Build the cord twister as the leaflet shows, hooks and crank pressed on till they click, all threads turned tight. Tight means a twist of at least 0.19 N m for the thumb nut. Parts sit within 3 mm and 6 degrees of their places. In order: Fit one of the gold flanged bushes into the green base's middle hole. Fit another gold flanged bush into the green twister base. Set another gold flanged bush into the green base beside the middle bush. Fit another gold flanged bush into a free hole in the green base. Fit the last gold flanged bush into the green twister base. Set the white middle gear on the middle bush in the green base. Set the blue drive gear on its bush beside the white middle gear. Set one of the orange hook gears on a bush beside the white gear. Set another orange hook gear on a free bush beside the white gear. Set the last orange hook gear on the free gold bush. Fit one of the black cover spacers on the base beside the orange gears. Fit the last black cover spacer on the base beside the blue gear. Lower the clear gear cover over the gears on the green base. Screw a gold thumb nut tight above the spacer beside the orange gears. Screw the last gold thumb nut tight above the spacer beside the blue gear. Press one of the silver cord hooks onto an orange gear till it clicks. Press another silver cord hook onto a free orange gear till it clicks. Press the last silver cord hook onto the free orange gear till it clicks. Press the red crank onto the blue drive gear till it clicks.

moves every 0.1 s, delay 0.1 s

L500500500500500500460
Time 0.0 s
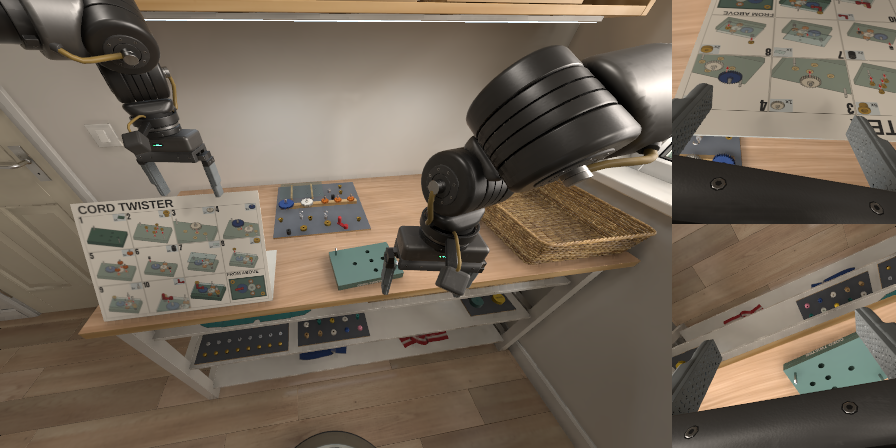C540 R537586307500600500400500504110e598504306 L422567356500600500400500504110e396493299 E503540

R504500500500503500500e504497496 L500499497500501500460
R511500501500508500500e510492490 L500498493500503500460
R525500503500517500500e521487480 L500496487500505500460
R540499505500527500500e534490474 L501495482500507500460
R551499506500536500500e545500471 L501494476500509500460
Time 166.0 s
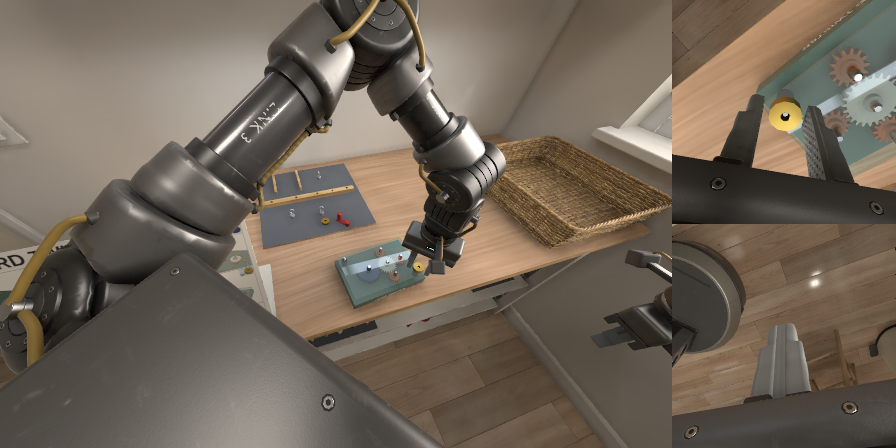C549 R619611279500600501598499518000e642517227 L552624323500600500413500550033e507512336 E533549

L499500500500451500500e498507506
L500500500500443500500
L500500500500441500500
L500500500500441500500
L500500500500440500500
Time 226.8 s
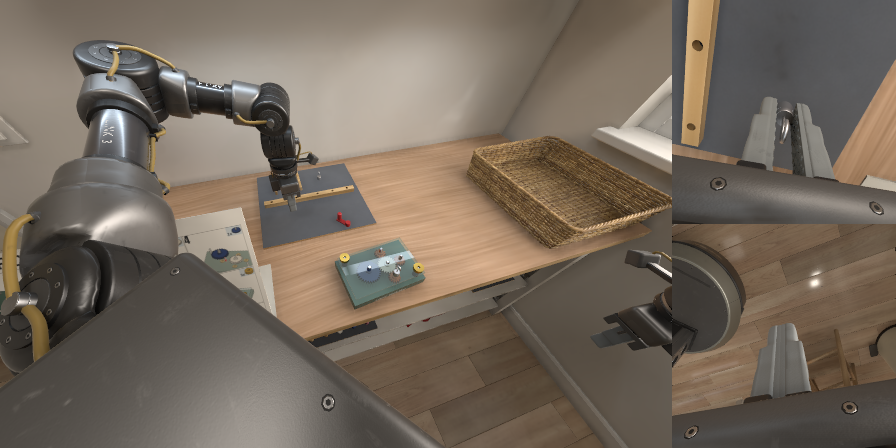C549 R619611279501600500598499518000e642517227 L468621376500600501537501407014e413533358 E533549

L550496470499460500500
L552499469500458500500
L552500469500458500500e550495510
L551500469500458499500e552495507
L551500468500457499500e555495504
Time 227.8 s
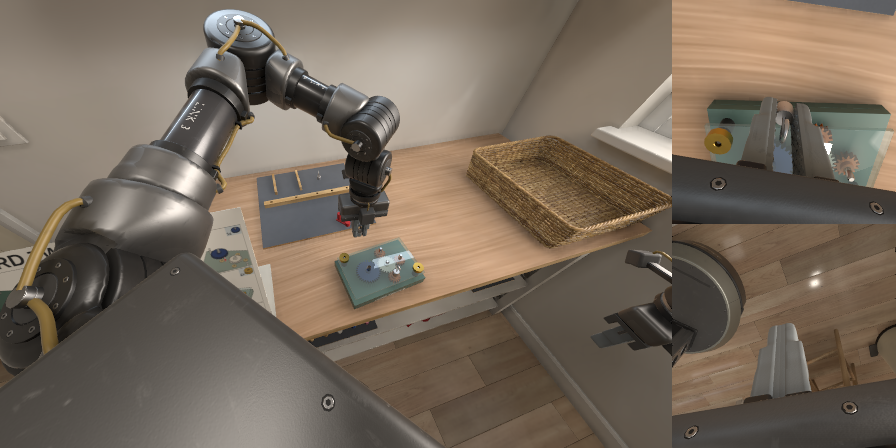C549 R619611279500600500598499518000e642517227 L521619344500600500595500531014e468525361 E533549

L531502481500473499500e534504492
L520504488500483500500
L509504495500492500500
hold
hold
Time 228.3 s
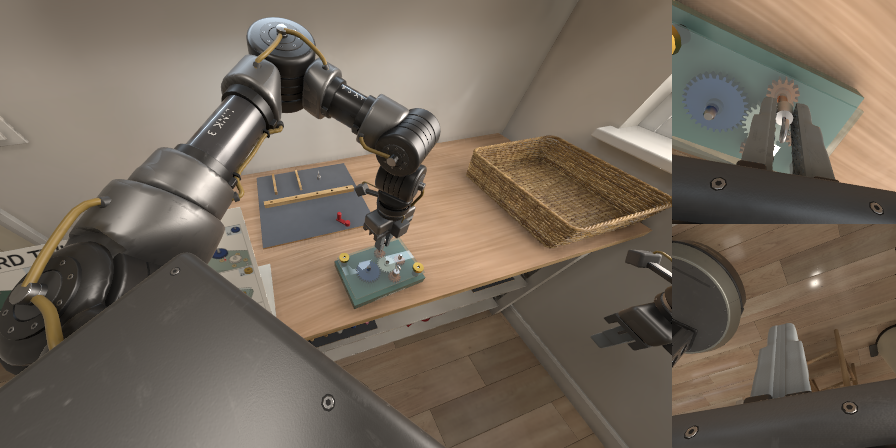C549 R619611279500600500598499518000e642517227 L531620338500600500583500556014e479527359 E533549

hold
hold
L500503499
L500507499
L499510499
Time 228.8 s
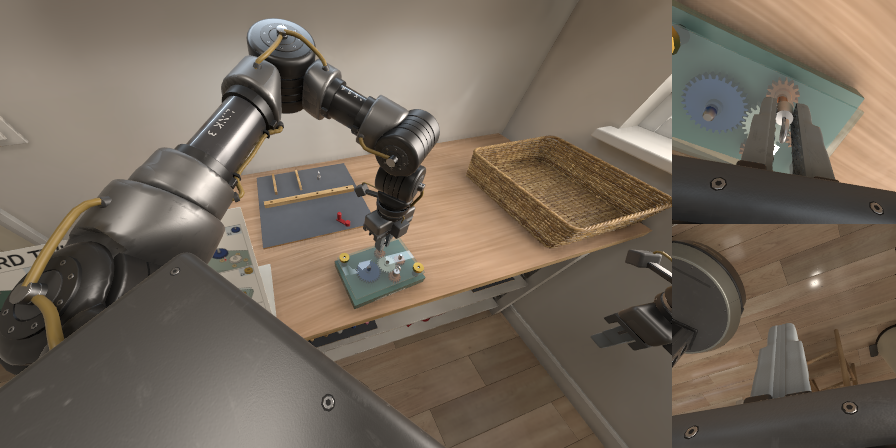C549 R619611279500600501598499518000e642517227 L531622338500600500583500556014e479528359 E533549

L499509500
L500509500
L500509500
L500509500
L500511500499500500500
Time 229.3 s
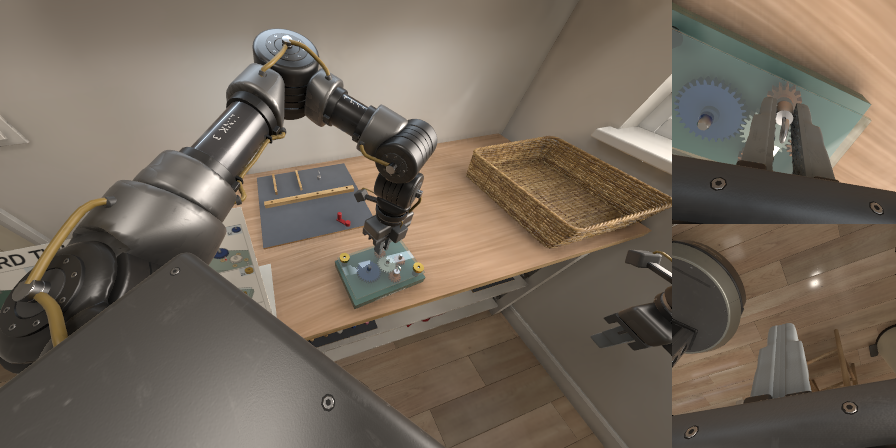C549 R619611279501600501598499518000e642517228 L531625338500600501583499556014e480531360 E533549

hold
L499507500
L499502500
L499498500
L499497500
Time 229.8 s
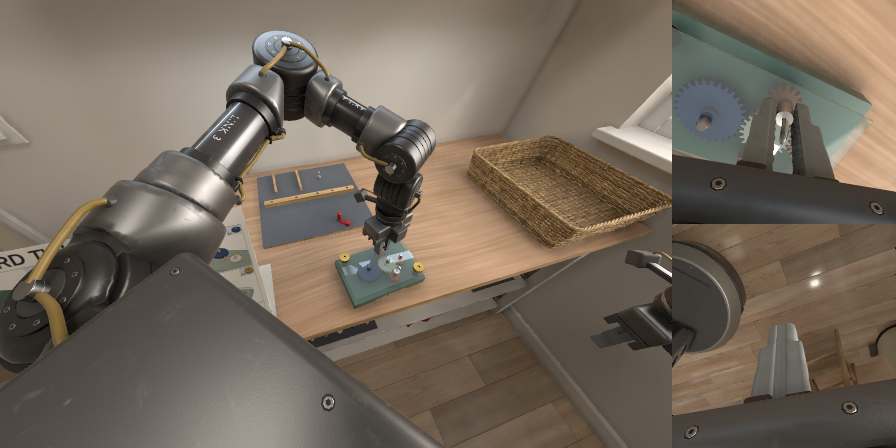C549 R619611279500600500598500518000e642517227 L531625337500600500583500556014e479531359 E533549

hold
hold
L500498500500500500513
hold
hold
hold
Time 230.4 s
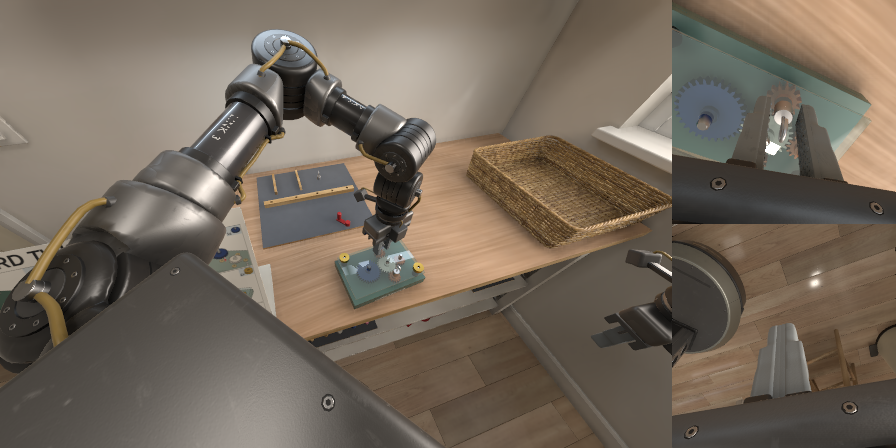C549 R619611279500600500598499518000e642517227 L531624338500600500583500556027e479531359 E533549

hold
hold
L500491500
L499479500500500500503
L498461502501498500500e491470494
L496452507500494500500e486456489
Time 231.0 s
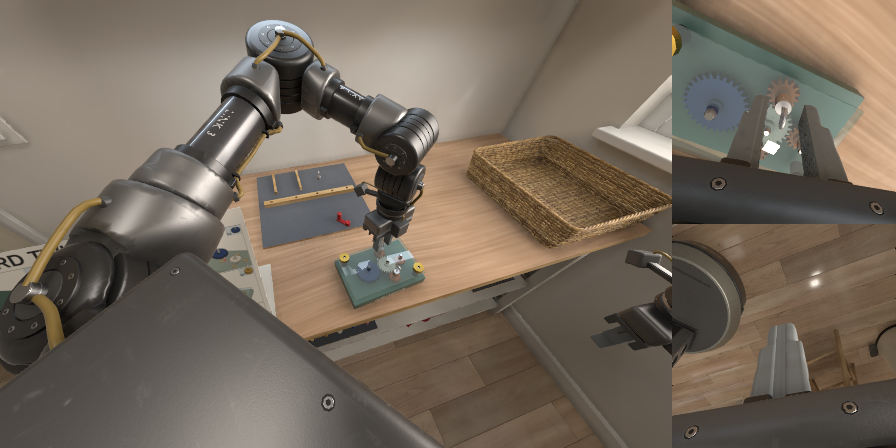C549 R619611279500600500598500518000e642517227 L530616338500600500582500557030e477524358 E533549

L487464526501479500500e475466495
L477484545501464500500e465489505
L470498556502456499500e463505510
L470501559502455499500e465506509
L470501558502454499500e470500504
